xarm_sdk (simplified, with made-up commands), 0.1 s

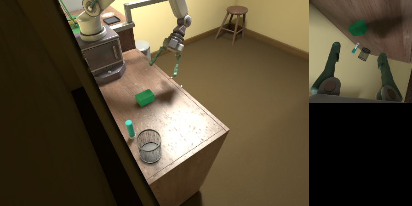R 336 176 137, 27 -70 -66, 76 58 -31, 100. Camera 838 -151 572, -60 32 -74, 53 85 -6
arm.set_servo_cartesian([336.3, 176.3, 137.4, -155.2, 43.0, 144.9])
arm.set_gripper_position(850)

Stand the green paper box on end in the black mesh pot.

arm.set_servo_cartesian([340.6, 167.1, 96.4, -168.0, 47.3, 115.8])
